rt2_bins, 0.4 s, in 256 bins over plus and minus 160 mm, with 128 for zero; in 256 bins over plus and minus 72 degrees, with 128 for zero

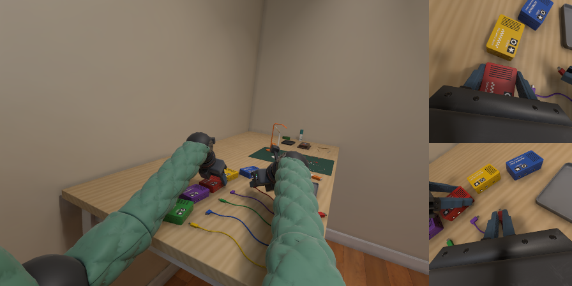R 1088 127 39, 45 66 -60, 83 -56 0, 10. L 1055 270 22, 66 3 -75, 5 -100 1, 63. Camera 346 -148 360, 83 51 -23, 54 -83 9

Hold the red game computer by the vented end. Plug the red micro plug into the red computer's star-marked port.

0 89 151 130 128 128 154 255 128 127 128 128 128 123 131
